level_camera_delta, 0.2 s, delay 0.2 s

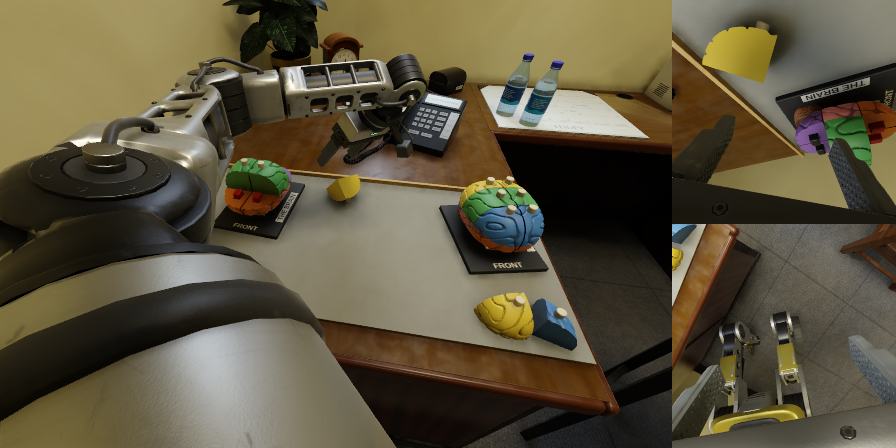R 307 129 -64, 0 100 0, 58 0 -81, 110. L 6 332 545, -50 82 29, -70 -19 -69, 84. Base. Head 54 45. Camera 1232, 0 71 71, 100 0 0

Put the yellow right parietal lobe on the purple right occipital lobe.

R500500500500500500500 L554556495528517526500 B500500500
